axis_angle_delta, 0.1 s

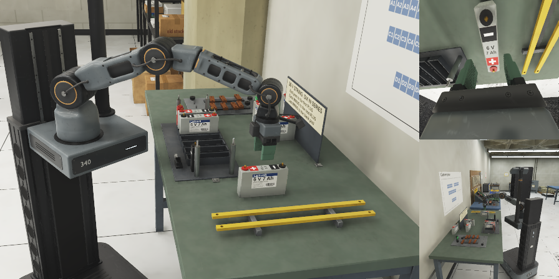R 578 332 149, 0 -1 -100, 86 -51 0, 54. Base. Camera 1299 -633 739, -64 64 -42, 70 72 4

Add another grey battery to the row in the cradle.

position: 0.5 -0.2 -0.5; rotation: 0.07 -0.20 -0.98 2.5
base: 0.0 0.0 0.0
